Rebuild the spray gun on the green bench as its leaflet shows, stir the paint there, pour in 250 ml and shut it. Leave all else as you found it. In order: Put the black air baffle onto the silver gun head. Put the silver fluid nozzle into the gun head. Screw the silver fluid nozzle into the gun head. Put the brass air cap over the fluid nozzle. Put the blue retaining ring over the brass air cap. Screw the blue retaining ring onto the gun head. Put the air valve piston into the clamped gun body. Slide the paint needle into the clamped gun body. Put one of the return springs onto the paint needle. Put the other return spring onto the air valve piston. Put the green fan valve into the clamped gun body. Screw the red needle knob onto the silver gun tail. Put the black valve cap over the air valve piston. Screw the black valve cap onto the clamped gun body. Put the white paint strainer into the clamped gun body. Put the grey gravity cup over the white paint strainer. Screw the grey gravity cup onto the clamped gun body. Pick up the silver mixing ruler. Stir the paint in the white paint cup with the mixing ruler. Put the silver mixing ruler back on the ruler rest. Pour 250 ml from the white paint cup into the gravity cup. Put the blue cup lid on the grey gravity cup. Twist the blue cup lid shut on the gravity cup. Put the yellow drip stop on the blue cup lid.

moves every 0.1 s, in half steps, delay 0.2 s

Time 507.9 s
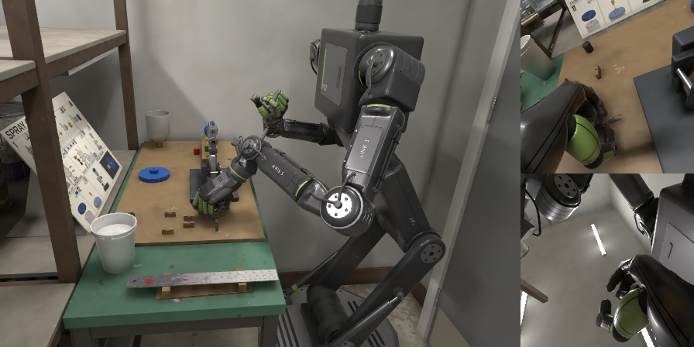C523 R497557522442430458565490425005t518533606i518562608m507544574r490540566l479539559e575602596 L469630483494598518593499537009t517470606i518436607m506457574r490460566l479461559e544593426

L500502500
L499502502
L500502500
L500504500i500500501
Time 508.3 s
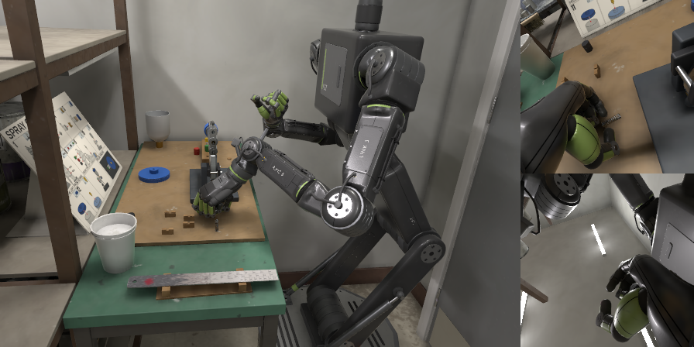C523 R497557522442430458566490425005t518533606i518562608m507544574r490540566l479539559e575602596 L469631483494598518593499537008t517470606i518436607m506457574r490460566l479461559e545593426

L500498500t501501501
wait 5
Lt499495500i500505500
hold
Lt500495500i501505500
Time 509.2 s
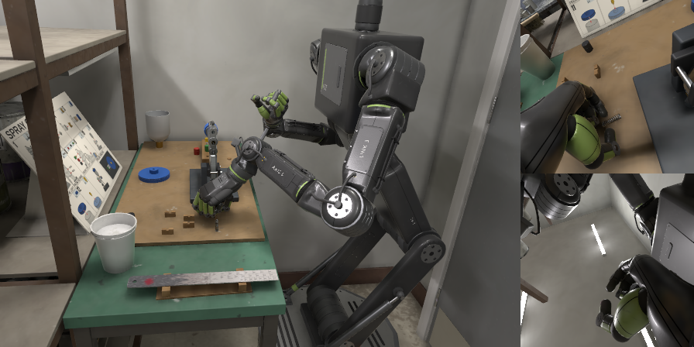C523 R497557522442430458565490425005t518533606i518562608m507544574r490540566l479539559e575602596 L469630483494598518593499537009t518470607i518436608m506457574r490460566l479461559e545593426

L502502501i501505500
Li500505500
L502500501t500502500i500505500
Lt500504500i500503500
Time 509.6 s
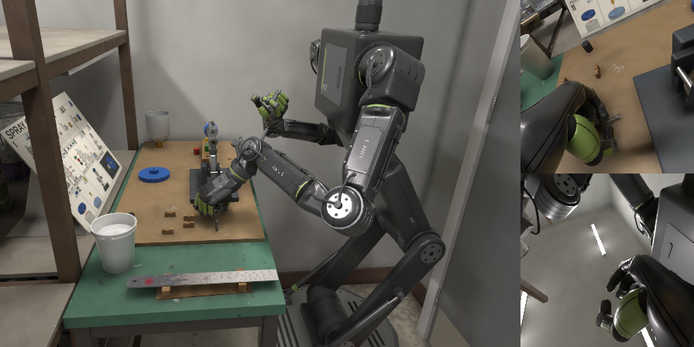C523 R497557522442430458565490425005t518533606i518562608m507544574r490540566l479539559e575602596 L469630483494598518593499537001t517465607i519442608m506457574r490460566l479461559e545593426

Lt500500499i500502499m500500499r500500499
Lt501497498i501502498m500500497r500500497l501499498
Lt501495498i501503498
L500500500t500496499m500500497r500500497l501500497
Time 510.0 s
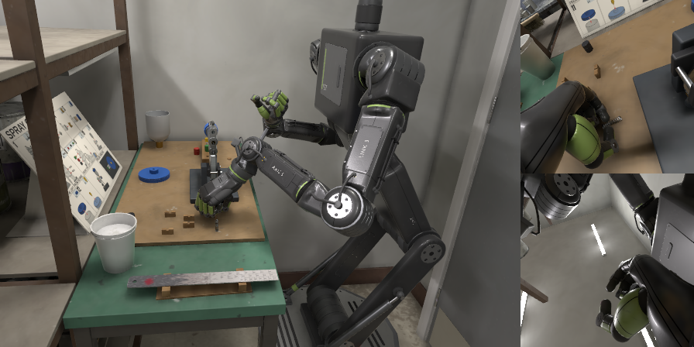C523 R497557522442430458565490425005t518533606i518562608m507544574r490540566l479539559e575602596 L469630483494598518593499537001t517467606i519445608m506457574r490460566l479461559e545593426

Li500503499m500500497r500500497l500500498
L500500500m500500497r500500497l500500498
Lm500500497r500500497l500500498
Lm500500497r500500497l500499498
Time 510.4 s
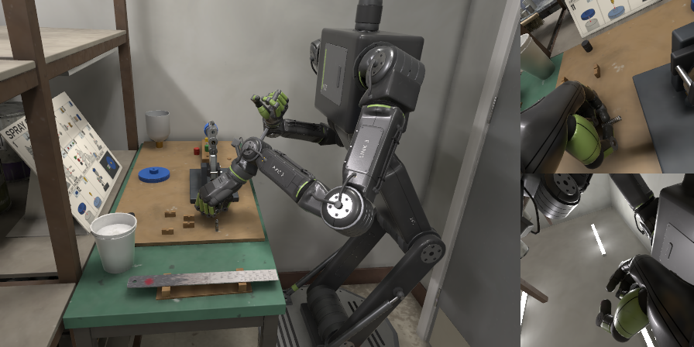C523 R497557522442430458565490425005t518533606i518562608m507544574r490540566l479539559e575602596 L469631484494598518593499537000t518465606i519446607m506457570r490460562l479461556e545593426

Lm500500497r500499498l500499498
hold
Lm500499498r500499499l500499499
hold
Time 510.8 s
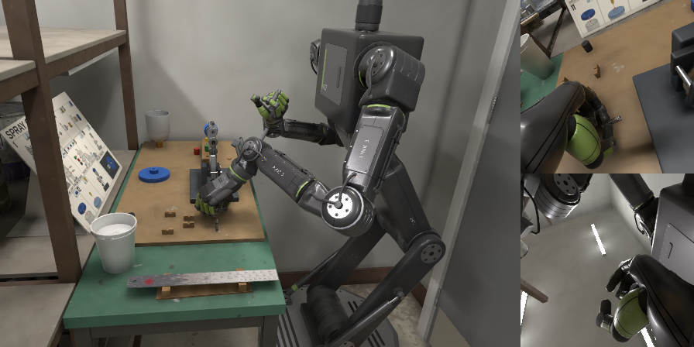C523 R497557522442430459565490425005t518533606i518562608m507544574r490540566l479539559e575602596 L469631484494598518593499537000t518465606i519446607m506456566r490459559l479459553e545593426

hold
Lr499499499
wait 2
L500492500
L500480500
L500466500501502503500
L499460502499502506500
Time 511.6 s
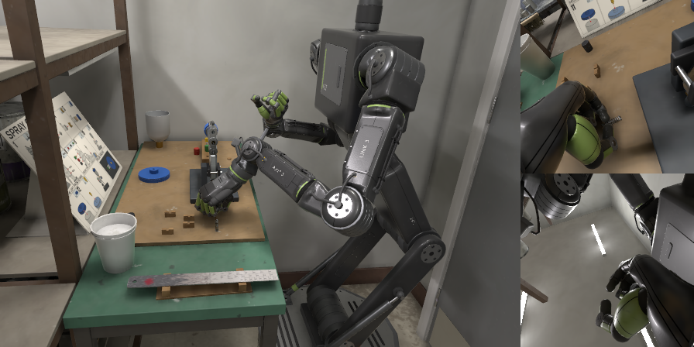C523 R497557522442430459565490425005t518533606i518562608m507544574r490540566l479539559e575602596 L469630483494598518593499537000t517465606i519446607m506455564r490458558l478459552e545593426

L497460510495502520500
L493462519490504533500
L492468525489504541500
L492470525487504545500
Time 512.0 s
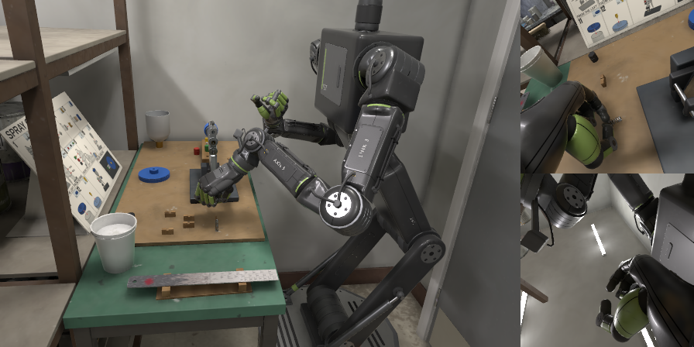C523 R497557522442430458566490425005t518533606i518562608m507544574r490540566l479539559e575602596 L469623484487598516593506536000t517464606i519446607m506455564r490458558l478459552e544593426

L494468526486506547500e514510507
L497466525488506547500e513508504
L497464523488506547500
L501460521488506547500
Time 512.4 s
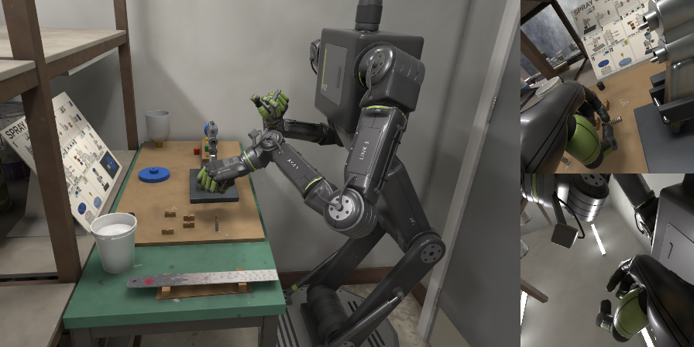C523 R497557523442430459566490425005t518533606i518562608m507544574r490540566l479539559e575602596 L466617488461592509588534532000t517464606i519446607m506455564r490458558l478459552e547595428

L504454520488506547500
L505450518486506547500
L505444516486506547500
L508440515488506547500e496496498
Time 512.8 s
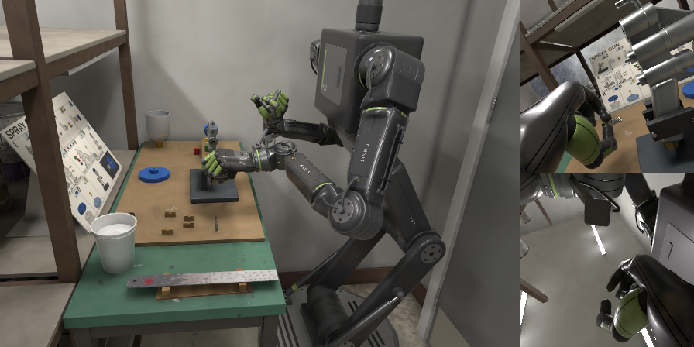C523 R497557523442430459566490425005t518533606i518562608m507544574r490540566l479539559e575603596 L465606494429571504570568522000t517464606i519446607m506455564r490458558l478459552e550597429

L510444516489506544500e490494497
L507450517490504538500
L504466520493502528500
L499480520495502520500
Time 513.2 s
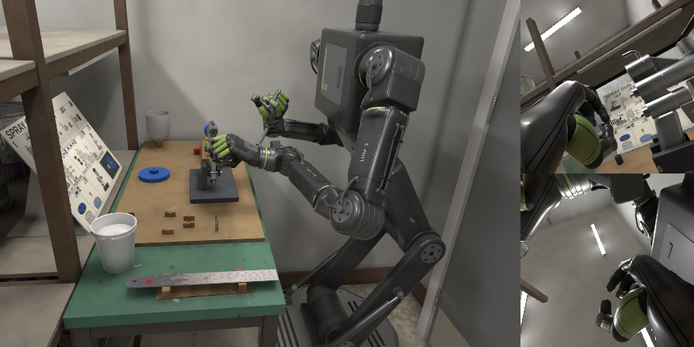C523 R497557523442430458566490425005t518533606i518562608m507544574r490540566l479539559e575602596 L466595497412547502547587514000t517464606i519446607m506455564r490458558l478459552e550597429

L498490513
hold
hold
hold
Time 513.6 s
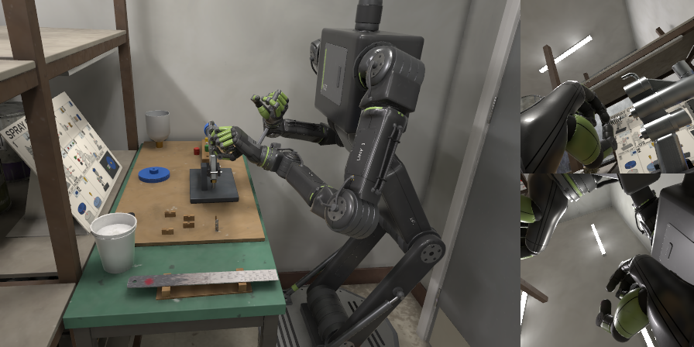C523 R497557523442430459565490425005t518533606i518562608m507544574r490540566l479539559e575602596 L466588501405530502530595508000t517464606i519446607m506455564r490458558l478459552e548597431

hold
hold
L501500498
hold
L500500500
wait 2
